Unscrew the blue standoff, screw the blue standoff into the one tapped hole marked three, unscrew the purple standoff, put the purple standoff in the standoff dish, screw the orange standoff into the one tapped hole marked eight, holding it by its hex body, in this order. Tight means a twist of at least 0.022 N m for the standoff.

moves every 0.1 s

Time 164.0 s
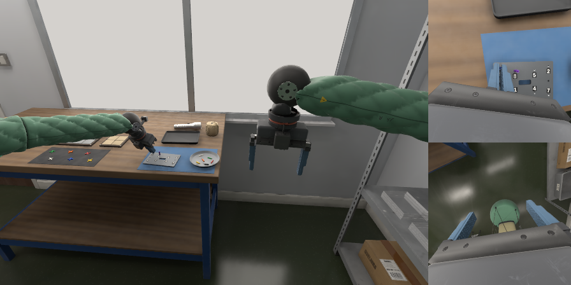C529 R539584366500600500598500482110e653548315 L425634475523587544589500454004e353555342

L501498499500533499500
Re497503503 L501498499500533500500e509533507
L501498499500535500500e513545509
L501499499500538500500e522550514
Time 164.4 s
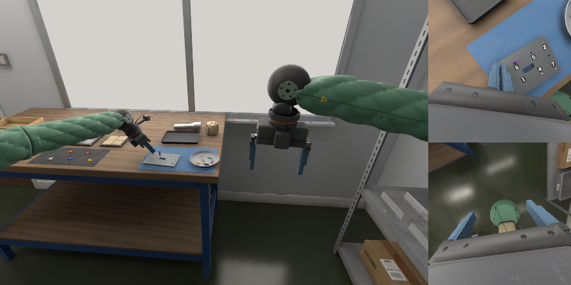C529 R539584366500600500598500482110e653548315 L425634475541587527555500416004e353566342

L500499498500540499500e530541519
L501499498500542500500
L501499498501545500500
L502498498501546501500
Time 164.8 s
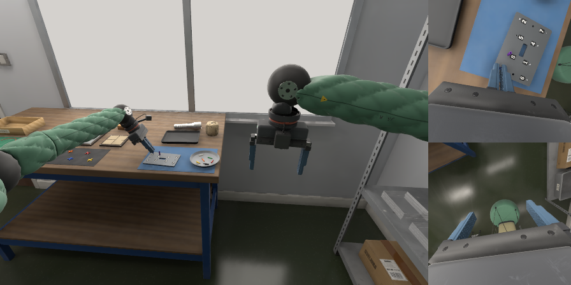C529 R539584366500600500598500482110e653548315 L425634474551586497494500400004e365577350

L501498497500547501500
L501498497500544501500
L501498497500528500500
hold
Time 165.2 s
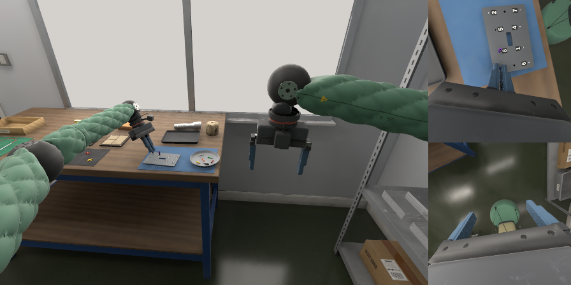C529 R539584365500600500598500482110e652548314 L425634474543586473447500415004e385577361

R499498497 L500498497501502501500
R500498498 L501498498e521498509
hold
hold
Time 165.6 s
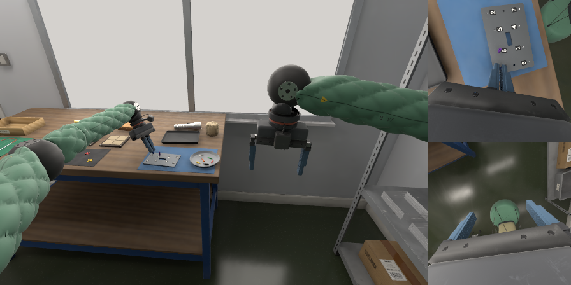C529 R539584365500600500598500481110e653548315 L425634474542586473446500416004e386576362

hold
L500498498500499500510
L500498498500499500509
R500498498
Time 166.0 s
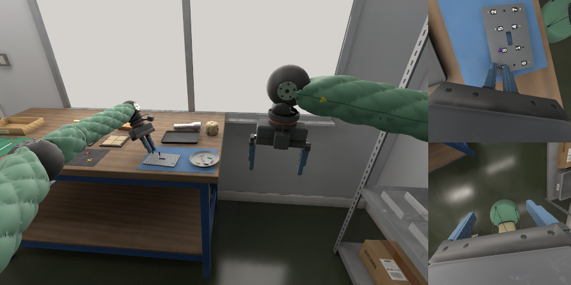C529 R539584365500600500598500482110e653548315 L425634474542586473446500416014e386576362

hold
L501497498500497500500
L501498499501481500500
L500498499501463501500e464506482
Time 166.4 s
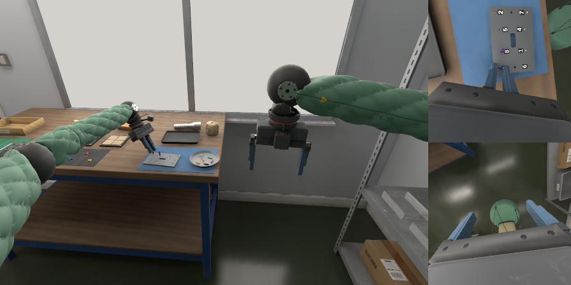C529 R539585365500600500598500482110e652548314 L425635474546587482463500407013e380577359

L498498499500454500500e457502476
R500498498 L501496500500452499500e461496475
L502497500501453499500e467482480
L501496500501455500500e475473485
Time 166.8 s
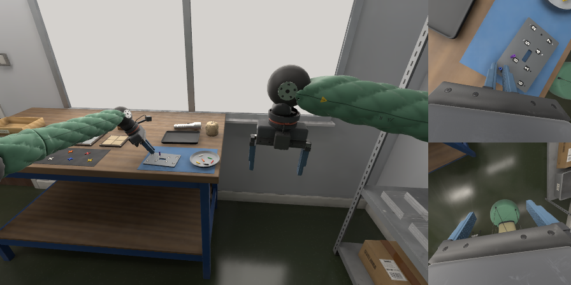C529 R539584365500600500598500482110e653548315 L425635474547587515531500405013e360572347

R502499499 L500497500500459500500e485479490
L500498500500461500500
R501499499 L500498499501464500500
L500496499501465500500e501485501
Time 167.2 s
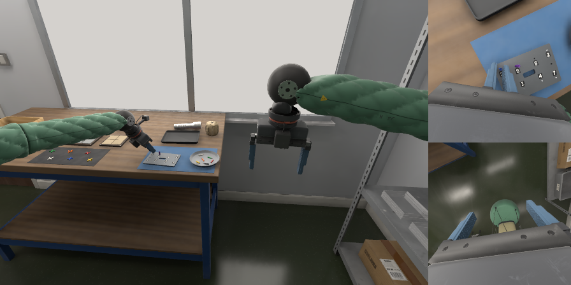C529 R539584366500600500598500482110e653548315 L425634475532587538576501436013e352563341

L499498499500465500500e507487506
R501499498 L501497499500465500500e512487510
L501498499500466500500e517485514
L500497499500466500500
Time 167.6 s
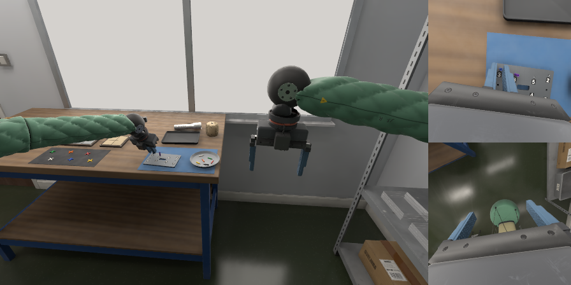C529 R539585366500600500598500482110e653548315 L425635475512587548597500475013e354556343

L499498499500463500500
L499499498500460500500e528496521
R500498499 L500498498500457500500
L500497499500451500500e543499529
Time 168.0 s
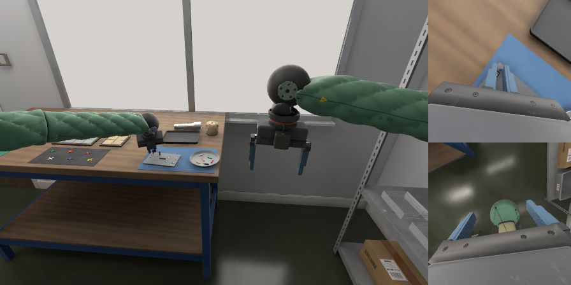C529 R539584366500600500598500482110e653548315 L424634475480587545591500541013e361551349

L500497498500445501500
L500497498500444501500e557508534
L501498497500443501500
L501498496500442500500e563516531
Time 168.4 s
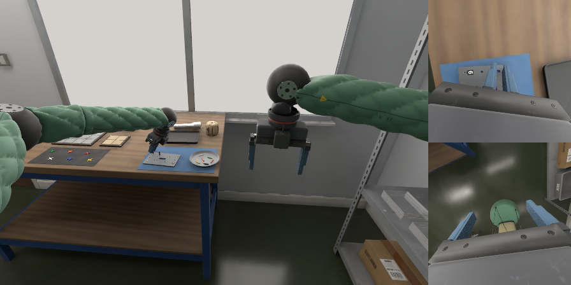C529 R539584366500600500598500482110e652548315 L423634475453587516532500595013e380552360

L501498496500443500500e563520527
L501497496500444500500e563526525
L502498496500449500487e560529520
L501499496499469501500e546523514
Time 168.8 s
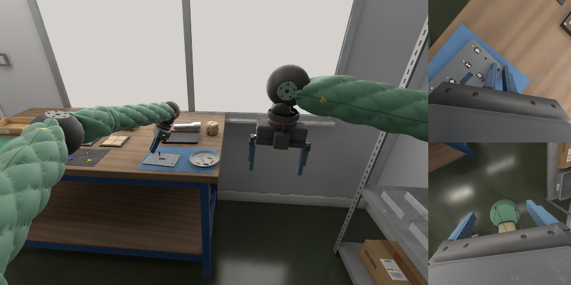C529 R538584365500600500598500482110e652548315 L423634474455587478457500590006e400559368

L501498497500489501500e528512508
L500498498
L500498498500506500500
L500499499500526500500
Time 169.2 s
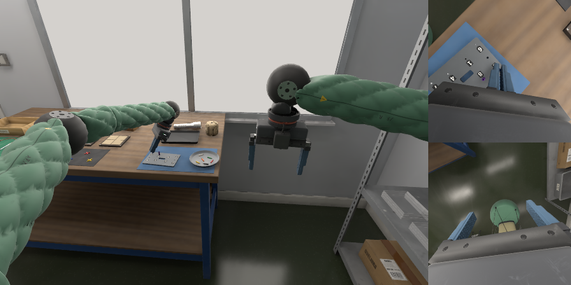C529 R538584365500600500598500482110e652547315 L423634474454586480460500592004e402559369

L500498500500546500500e474490491
L499498500500556499500
L500499499499557499500e462491485
L501499500499557500500
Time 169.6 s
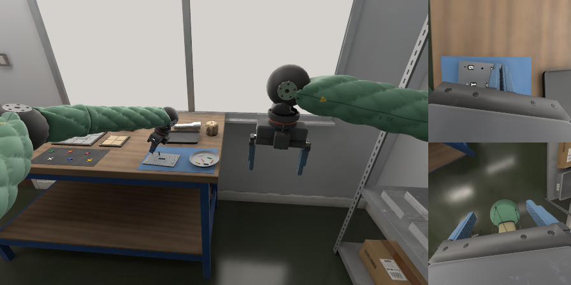C529 R538584365500600500598500482110e652548315 L423634474454586519538500592004e383553362

L501499500499556500500e461497479
L501499500499557499500
L501499499499556500500e463505477
L501499499500551500500e472500481
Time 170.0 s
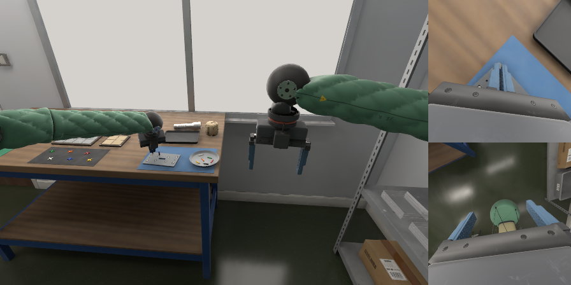C529 R539584366500600500598500482110e652548315 L424634475482587547593500536004e364551351

L501499499500545500500
L501499499500542500500e485507489
R502499499 L500499499500538500500
L500499499500536500500
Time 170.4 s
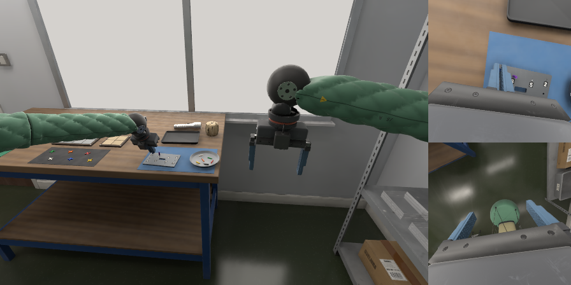C529 R539584366500600500598500482110e653548315 L425634475512587548597500477004e355552344

R501499499 L500499499500535500500
L500499499500533500500
L500499500501533500500
Re497503503 L501499499501533500500e509533508
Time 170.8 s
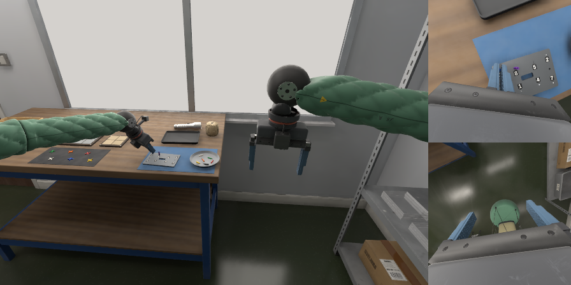C529 R539584366500600500598500482110e653548315 L425634475534587537574500433004e352559342

L501499499500536500500e515543511
L501499499500538500500e523547515
L501499498501541500500e531543520
L501499498501542500500
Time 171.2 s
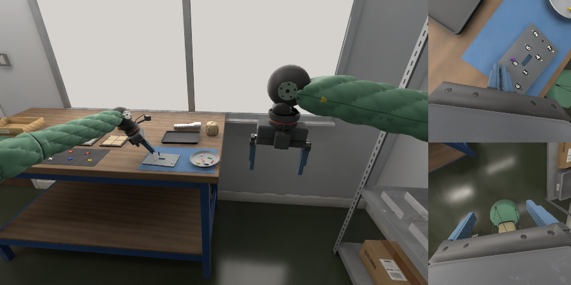C529 R539585366500600500598500482110e653548315 L425634474548587513526500403004e358575345

L501499498500545500500
L501499498500546500500
L501499498501547501500e570499541
L501499498501543501500
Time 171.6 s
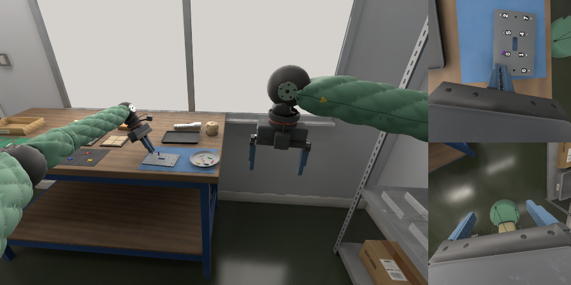C529 R539584366500600500598500482110e653548315 L425634474546586479459500409004e377577357

L502498498501526500500
L501498498500509500500
hold
hold
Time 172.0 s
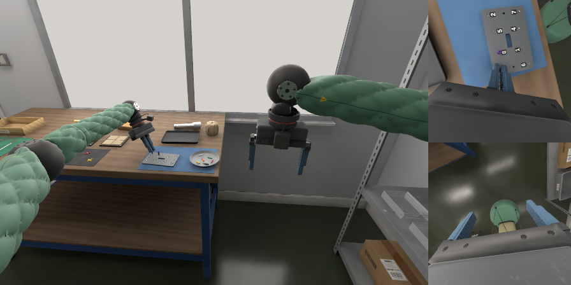C529 R539584365500600500598500482110e652548315 L425634474543586472446500416004e386576362

L502498499501500501510
R501499499 L501498498500500501509
hold
L500498498
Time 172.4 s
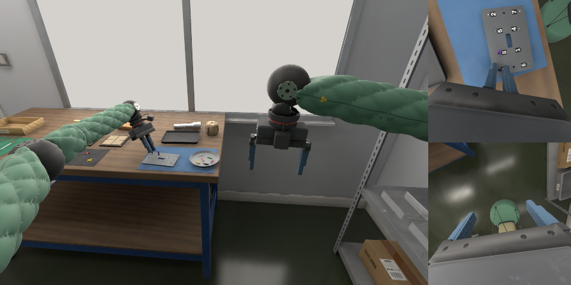C529 R539584365500600500598500482110e653548315 L425634474542586472446500416013e386576362

L501498498501495500500
L501498499501478500500
L500498500501462500500e465505483
L500497500500453500500e457498475
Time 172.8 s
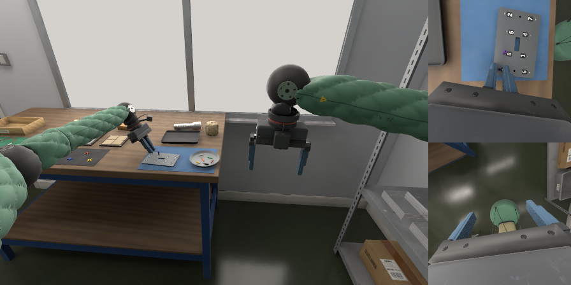C529 R539584365500600500598500482110e653548315 L425635474549587491481500402013e374577355

R501498498 L501496499500451500500e460492476
L502497500500452500500e468480480
L502497501501456499500e477475485
L501497500501459499500
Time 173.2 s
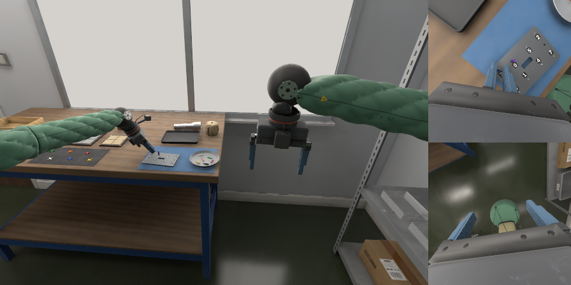C529 R539584366500600500598500482110e653548315 L425634475544587523546500411013e357568345

R501499499 L499498499500462500500e492485494
L499498499500464500500
L500497500501465500500
L500498499500466500500
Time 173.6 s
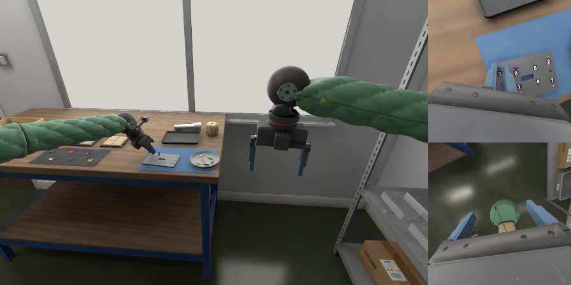C529 R539585366500600500598500482110e653548315 L425635475526587543585500447013e352561341

L501497499500465500500e512489510
R501499499 L501497499500465500500e517485514
L500497499500465500500e520484515
L499497499500462500500
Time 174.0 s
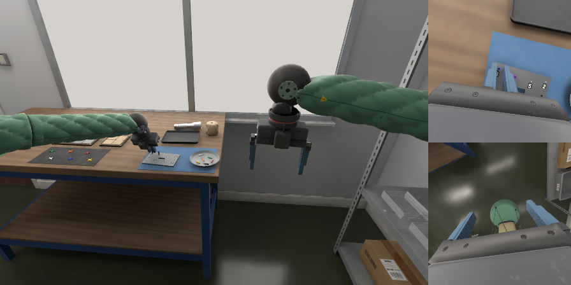C529 R539584366500600500598500482110e653547315 L424634475502587550600500496013e355553344

L499498498500460500500
L500498498500457501500e535500526
L500499498500451501500e544500530
L501498498500445500500
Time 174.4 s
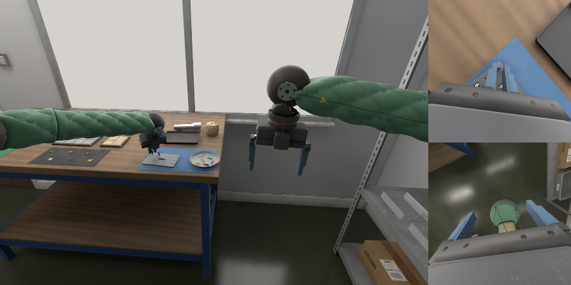C529 R539585366500600500598500482110e653548315 L424634475471587541581500559013e366551352

L500499497500443500500e557510534
L500498497500442500500
L501497497500443501500e563517530
L501498496499444500500
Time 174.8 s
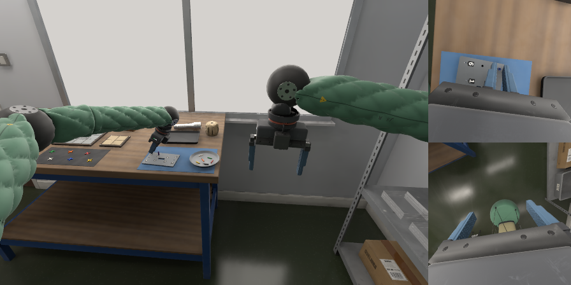C529 R539584365500600500598500482110e652548315 L423634474450587505509500600013e386554363

L502497496500444500500e566525525
L501499496500450500487e561525521
L502498497500471500500
hold
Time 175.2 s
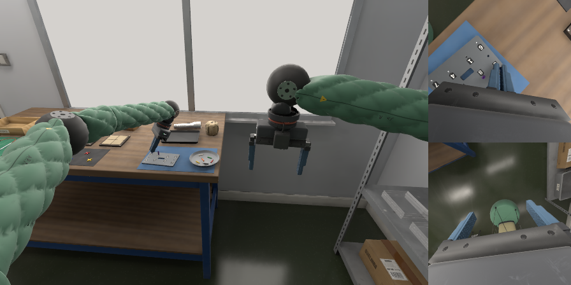C529 R538584365500600500598500482110e652548314 L423634474456587477454500589004e402560369

hold
R500498498 L500498497500507501500
L500498499500528500500
L500498500500547500500e474491492
